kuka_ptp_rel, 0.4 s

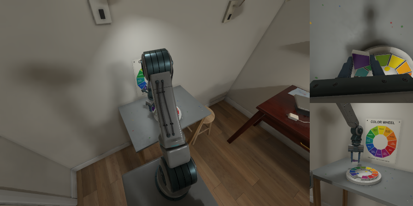R joints 6 38 -8 108 10 35 -53, 542 -102 74, 0 0 -100, 55 -84 0, 40. Torso joints 538. Base. Camera -3 118 750, 63 -28 -72, -40 -92 0

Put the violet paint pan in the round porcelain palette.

PTP_REL {A1 17.43, A2 -4.90, A3 9.08, A4 10.03, A5 -10.80, A6 -5.81, A7 -35.51}
GRIP(33.9)
